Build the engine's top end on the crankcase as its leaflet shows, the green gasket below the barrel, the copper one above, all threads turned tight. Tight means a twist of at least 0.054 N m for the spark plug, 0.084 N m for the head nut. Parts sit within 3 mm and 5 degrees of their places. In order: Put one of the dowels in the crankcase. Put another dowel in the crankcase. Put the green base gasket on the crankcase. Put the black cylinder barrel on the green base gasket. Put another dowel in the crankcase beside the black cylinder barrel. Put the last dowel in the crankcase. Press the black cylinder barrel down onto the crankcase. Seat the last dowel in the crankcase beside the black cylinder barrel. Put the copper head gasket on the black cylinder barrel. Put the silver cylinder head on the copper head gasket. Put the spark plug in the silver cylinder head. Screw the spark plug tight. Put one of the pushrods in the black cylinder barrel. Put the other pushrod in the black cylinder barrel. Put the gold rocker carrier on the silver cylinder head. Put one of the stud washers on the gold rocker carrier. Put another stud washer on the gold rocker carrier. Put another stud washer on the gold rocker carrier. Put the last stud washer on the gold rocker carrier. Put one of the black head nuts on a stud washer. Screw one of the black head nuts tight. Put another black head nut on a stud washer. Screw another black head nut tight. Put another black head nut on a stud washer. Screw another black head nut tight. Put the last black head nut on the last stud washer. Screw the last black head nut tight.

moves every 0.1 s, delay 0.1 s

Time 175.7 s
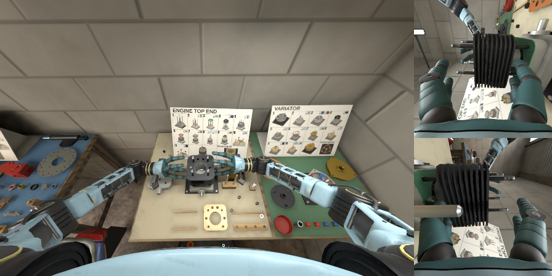C551 R506640324400498501502400500112t518432630i519566631m481566631r481432630e593599268 L470643321600497500503600500111t519561633i519434631m481434631r481560633e398600260 E500552

Rt500513505r500510504 Lr500504498
Rr500511504
Rt500514505
Rr500511504 Lr500501500
Rt500514504
Rt500515504r500512504 L497499498
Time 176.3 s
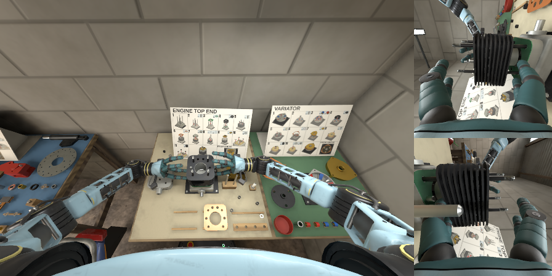C551 R506640324400498500502400500112t519432631i519566631m481566631r481433631e593599268 L469643321600497500503600500112t519566631i519434631m481434631r481566631e397600260 E500552

hold
Rr500512504 L497499497
hold
Rt501515505
Rr500512504
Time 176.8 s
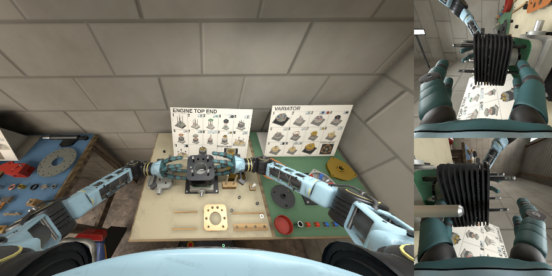C551 R506640324400498501502400500112t518433631i519566631m481566631r481433631e593599268 L469643321600497500503600500112t519566631i519434631m481434631r481566631e397600260 E500552

hold
Rt500515505 L496498499501500500500
L490492499502502501500
Rr500513504 L486488500505505504500t500492500i500508500m500509500r500491500
L487486501510509510500t500488500i500512500m500512500r500488500
Rt500516505 L492487503515514514500t500488500i500512500m500512500r500489500
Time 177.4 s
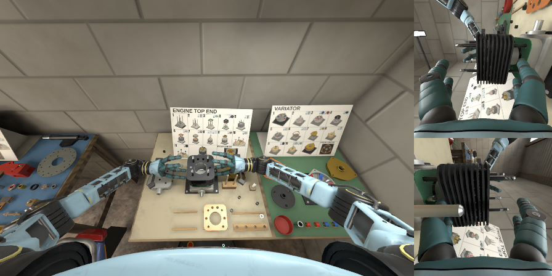C551 R506640324400498501502400500112t519433631i519566631m481566631r481433631e593599268 L467641321600498498502600502112t519565631i519435631m481435631r481565631e396599260 E500552

L496487504518517517500t500489500i500511500m500511500r500490500
L498488504519519519500t500489500i500511500m500511500r500489500
L499488504520519520500t500489500i500511500m500511500r500489500
L499487504520519520500t500489500i500511500m500511500r500490500
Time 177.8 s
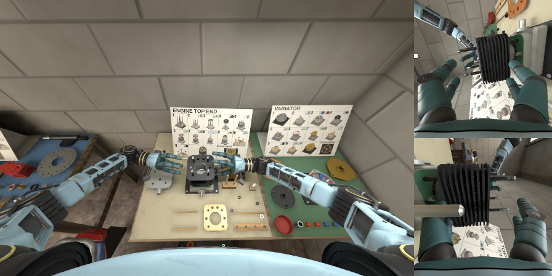C551 R506640324400498501502400500112t519434631i519566631m481566631r481434631e593599268 L466638322597518482486597521084t519549631i519449631m481449631r481552632e393593266 E500552

L499487504520519520500t500496500i500509500m500504500r500490500
Rr500513505 L499487504520519520500t500496500i500504500m500504500r500496500
L499488503520519520500t500498500i500504500m500504500r500496500
L500487503520519520500i500503500
